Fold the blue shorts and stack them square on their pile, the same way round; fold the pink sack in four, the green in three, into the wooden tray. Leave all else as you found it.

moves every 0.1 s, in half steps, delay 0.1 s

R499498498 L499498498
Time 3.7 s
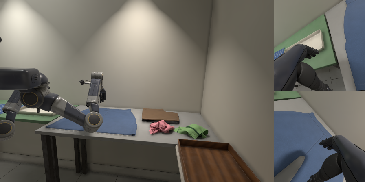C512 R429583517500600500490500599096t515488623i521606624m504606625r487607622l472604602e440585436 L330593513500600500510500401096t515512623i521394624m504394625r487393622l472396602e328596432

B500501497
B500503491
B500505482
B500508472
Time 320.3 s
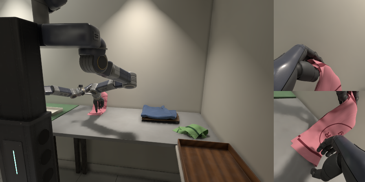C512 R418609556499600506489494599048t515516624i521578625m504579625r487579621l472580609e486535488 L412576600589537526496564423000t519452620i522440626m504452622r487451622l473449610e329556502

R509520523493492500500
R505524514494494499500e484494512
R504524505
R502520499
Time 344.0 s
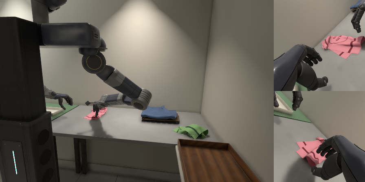C512 R421605528476592530458462583038t515520625i521574625m504574625r487574621l472576609e508548449 L365596536525594524448534422045t515483624i521423625m504423625r487422622l472420609e274527469

R500490500495488496500t500499500l500501500
hold
hold
hold
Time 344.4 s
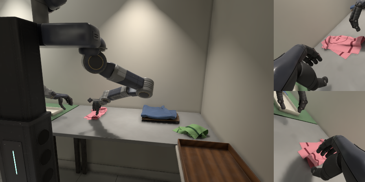C512 R421603528476594526452466580040t515520625i521574625m504574625r487575621l472577609e509542454 L365596536525594524448534422045t515483624i521423625m504423625r487422622l472420609e274527469

R499498498499496498500
R496498501498492497500
R491500504498488497500
R488500507496486495500
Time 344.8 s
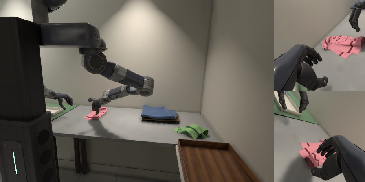C512 R420603528477594524448467579040t515519625i521574625m504574625r487575621l472577609e510537459 L365596536525594524448534422045t515483624i521423625m504423625r487422622l472420609e274527469

R487500509495482494500
R484500509494478492500
R483502510494476492500
R483502510496476491500
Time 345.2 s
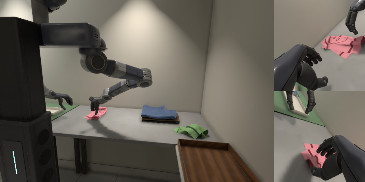C512 R417604530479596517435473571040t515519625i521574625m504574625r487575621l472577609e506523474 L365596536525594524448534422045t515483624i521423625m504423625r487422622l472420609e274527469

R484502509497478492500
R483502507497478492500
R485502506497476492500
R486502508497476492500
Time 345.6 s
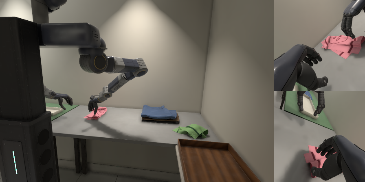C512 R413604533483598511422480559040t515519625i521574625m504574625r487575621l472577609e496510487 L365596536525594524448534422045t515483624i521423625m504423625r487422622l472420609e274527469

R488504507499478491500
R486506505499476491500
R486506505499476491500
R489504505500478490500
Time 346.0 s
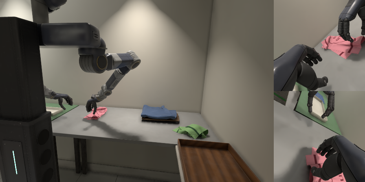C512 R410606534487599506411486544040t515519625i521574625m504574625r487575621l472577609e484502495 L365596536525594524448534422045t515483624i521423625m504423625r487422622l472420609e274527469

R491506504500478490500
R490510503500476490500
R490512503501476492500e459498518
R490512503501476492500e468508514
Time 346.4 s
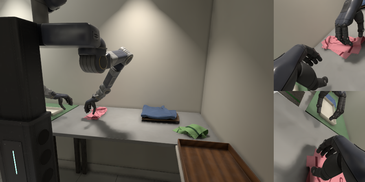C512 R408608535494600505404493528040t515519625i521574625m504574625r487575621l472577609e474498500 L365596536525594524448534422045t515483624i521423625m504423625r487422622l472420609e274527469

R491514501501476492500e475514511
R491516501502476493500e477516509
R493514500502480493500e479514508
R494512499502484493500e482510506
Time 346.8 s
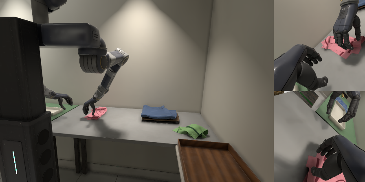C512 R406611536499600505400498510040t515519625i521574625m504574625r487575621l472577609e469501502 L365596536525594524448534422045t515483624i521423625m504423625r487422622l472420609e274527469

R496508498502488496500e486510505
R499504498502492496500e492508503
R500502500502496499500
hold
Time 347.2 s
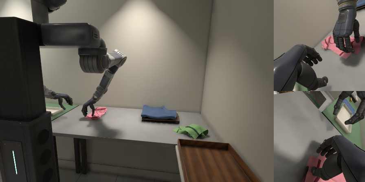C512 R405613537502600507400502502040t515519625i521574625m504574625r487575621l472577609e467503503 L365596536525594524448534422045t515483624i521423625m504423625r487422622l472420609e274527469

hold
hold
R502500496
R502504496
R500508497e504514499
